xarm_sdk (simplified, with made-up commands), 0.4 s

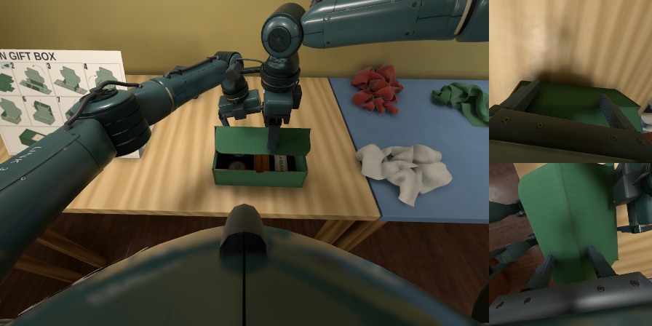R 459 -62 184, -2 1 -100, 100 -5 -2, 62. L 600 -12 63, -1 -24 -97, -5 -97 25, 110. Base. Head 0 52. Camera 104 0 526, 62 0 -79, 0 -100 0
right.set_servo_cartesian([458.8, -61.8, 184.3, -179.0, -0.2, 86.9])
right.set_gripper_position(481)
left.set_servo_cartesian([600.3, -12.1, 63.5, 165.8, 0.1, -3.0])
left.set_gripper_position(850)
base.move(0.0, 0.0, 0.0)
head.move(-0.1, 52.0)

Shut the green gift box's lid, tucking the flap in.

right.set_servo_cartesian([458.2, -62.8, 179.2, -182.0, -0.4, 86.9])
right.set_gripper_position(480)
left.set_servo_cartesian([599.5, -12.4, 62.6, 165.7, 0.1, -3.1])
base.move(-0.1, 0.1, 0.0)
head.move(0.0, 51.9)
